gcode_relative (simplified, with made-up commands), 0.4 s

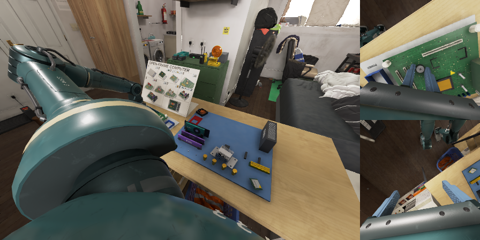R 328 -269 295, 1 1 -100, 0 100 1, 110. L 175 640 38, -1 1 -100, 29 96 1, 24. Base. Head 57 40. Camera 75 71 497, 42 64 -64, 84 -54 0

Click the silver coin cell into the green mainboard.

T2 G91 G1 X0.3 Y-0.3 Z4.4
